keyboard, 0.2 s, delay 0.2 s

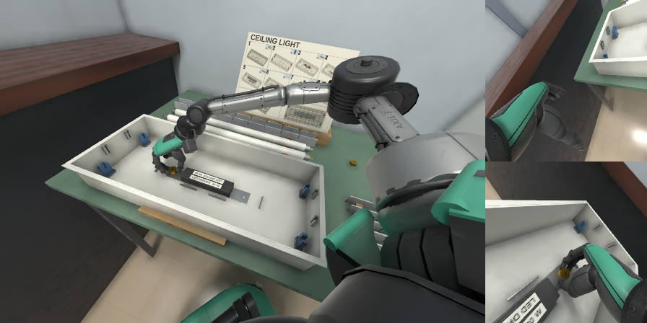R -182 403 337, 1 100 0, -100 1 -9, 17, tips 15 32 123, 24 63 125, 7 65 125, -10 40 59, -21 40 53. L -443 285 93, 0 100 0, 52 0 -85, 96, tips 15 12 123, 21 -106 124, 4 -106 125, -13 -107 122, -28 -104 102. Base. Head -32 37. Camera 426, 7 72 70, 100 -9 0

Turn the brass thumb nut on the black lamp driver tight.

R> d1 s1 e13 x15 ring 0 1 -1 little 0 1 -2
